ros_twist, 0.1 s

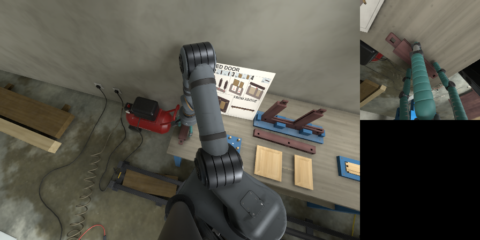R 290 357 852, 0 0 -100, 31 -95 0, 86. Base. Camera -11 203 1713, 33 23 -91, 57 -82 0

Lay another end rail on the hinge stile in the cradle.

twist: {linear: {x: -0.009, y: 0.000, z: -0.032}, angular: {x: 0.00, y: 0.00, z: 0.00}}
gripper: {position: 0.086}
cmd_vel: {linear: {x: 0.000, y: 0.000}, angular: {z: 0.00}}
